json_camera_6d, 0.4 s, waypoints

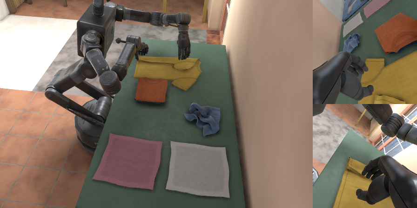R -111 -307 1737, 2 63 78, 26 -75 60, 36, tips 15 21 124, 21 72 125, 4 72 125, -12 73 122, -28 75 109. L 148 -302 1699, -2 75 66, -2 -66 75, 37, tips 15 -21 124, 21 -72 125, 4 -73 125, -13 -73 122, -28 -75 109. Base. Camera 1878, 2 -73 -68
{"right": {"position": [-0.111, -0.307, 1.737], "rotation": [-0.964, -0.193, 0.181, 0.264, -0.752, 0.604], "gripper": 0.036, "thumb": [0.015, 0.021, 0.124], "index": [0.021, 0.072, 0.125], "middle": [0.004, 0.072, 0.125], "ring": [-0.012, 0.073, 0.122], "little": [-0.028, 0.075, 0.109]}, "left": {"position": [0.148, -0.302, 1.699], "rotation": [-1.000, -0.001, -0.027, -0.019, -0.660, 0.751], "gripper": 0.037, "thumb": [0.015, -0.021, 0.124], "index": [0.021, -0.072, 0.125], "middle": [0.004, -0.073, 0.125], "ring": [-0.013, -0.073, 0.122], "little": [-0.028, -0.075, 0.109]}, "base": [0.000, 0.000, 0.000]}

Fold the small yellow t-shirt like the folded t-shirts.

{"right": {"position": [-0.123, -0.205, 1.615], "rotation": [-0.922, -0.275, 0.273, 0.387, -0.627, 0.676], "gripper": 0.036, "thumb": [0.015, 0.021, 0.124], "index": [0.021, 0.073, 0.125], "middle": [0.004, 0.072, 0.125], "ring": [-0.012, 0.073, 0.122], "little": [-0.028, 0.075, 0.109]}, "left": {"position": [0.082, -0.320, 1.634], "rotation": [-0.999, -0.050, 0.018, 0.043, -0.550, 0.834], "gripper": 0.037, "thumb": [0.015, -0.021, 0.125], "index": [0.021, -0.073, 0.126], "middle": [0.004, -0.073, 0.125], "ring": [-0.012, -0.072, 0.122], "little": [-0.027, -0.075, 0.109]}, "base": [0.000, 0.000, 0.000]}
